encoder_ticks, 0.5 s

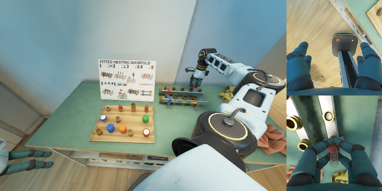R joints 82 101 -83 68 -89 90 -157, 290 -699 126, -1 0 -100, 56 -83 0, 0, tips 19 -5 130, 19 5 130, -19 5 130, -19 -5 130. L joints 80 54 -61 126 -83 110 -19, 368 183 208, 0 0 -100, 0 -100 0, 112, tips 19 66 131, 19 -66 131, -19 -66 131, -19 66 131. Torso joints 611. Base. Head -41 44. Camera 114 -56 556, 54 -48 -69, -66 -75 0
2980,3192,1108,2821,1039,3073,265,0,19,-5,130,19,5,130,-19,5,130,-19,-5,130,2954,2668,1354,3482,1108,3300,1836,112,19,66,131,19,-66,131,-19,-66,131,-19,66,131,611,0,0,2048,1578,2545

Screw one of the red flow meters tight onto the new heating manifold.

2977,3195,1105,2832,1042,3068,273,0,18,12,121,19,-21,113,-19,-21,113,-19,21,113,2954,2668,1354,3482,1108,3300,1836,112,19,66,131,19,-66,131,-19,-66,131,-19,66,131,611,0,0,2048,1579,2545
